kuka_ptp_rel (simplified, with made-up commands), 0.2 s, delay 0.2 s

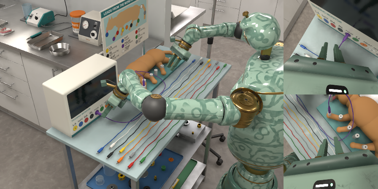R joints 95 45 -83 104 -112 71 -26, 555 -116 131, 33 48 -81, 89 -45 9, 22. L joints 110 43 -110 88 -142 89 -139, 635 341 91, 44 35 -83, 33 -92 -21, 21. Torso joints 312. Base. Camera -141 1184 1003, 46 -67 -58, -83 -55 -2

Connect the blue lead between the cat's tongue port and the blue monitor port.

R: PTP_REL {A1 4.80, A2 0.12, A3 -4.40, A4 -2.32, A5 -1.24, A6 8.12, A7 -8.14}
L: PTP_REL {A1 0.31, A2 -0.10, A3 -1.02, A4 -0.07, A5 -1.82, A6 3.61, A7 5.20}
